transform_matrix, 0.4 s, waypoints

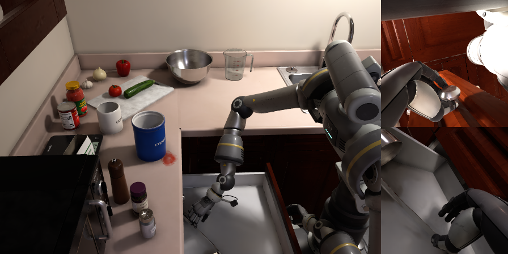R 579 -56 63, 20 5 -98, 80 56 19, 30, tips 11 18 104, 19 61 106, 3 60 106, -11 60 102, -24 62 92. L 210 -81 42, 70 -39 -60, 49 87 1, 12, tips 13 -27 103, 17 -58 105, 3 -44 105, -10 -44 100, -23 -48 92. Camera 644 739 1119, -3 -81 -59, -100 4 0
right matrix: -0.560 0.803 0.201 0.579 0.825 0.564 0.047 -0.056 -0.076 0.192 -0.979 0.063; gripper: 0.030; thumb: 0.011 0.018 0.104; index: 0.019 0.061 0.106; middle: 0.003 0.060 0.106; ring: -0.011 0.060 0.102; little: -0.024 0.062 0.092
left matrix: -0.522 0.488 0.700 0.210 0.297 0.873 -0.386 -0.081 -0.800 0.007 -0.600 0.042; gripper: 0.012; thumb: 0.013 -0.027 0.103; index: 0.017 -0.058 0.105; middle: 0.003 -0.044 0.105; ring: -0.010 -0.044 0.100; little: -0.023 -0.048 0.092

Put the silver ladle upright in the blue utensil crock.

right matrix: -0.528 0.837 0.144 0.591 0.849 0.521 0.088 -0.062 -0.001 0.169 -0.986 0.035; gripper: 0.027; thumb: 0.012 0.020 0.104; index: 0.017 0.059 0.105; middle: 0.004 0.059 0.106; ring: -0.011 0.059 0.102; little: -0.023 0.061 0.092
left matrix: -0.525 0.493 0.693 0.210 0.299 0.870 -0.392 -0.082 -0.797 0.001 -0.604 0.042; gripper: 0.000; thumb: 0.017 -0.057 0.088; index: 0.017 -0.037 0.098; middle: 0.004 -0.038 0.101; ring: -0.010 -0.045 0.101
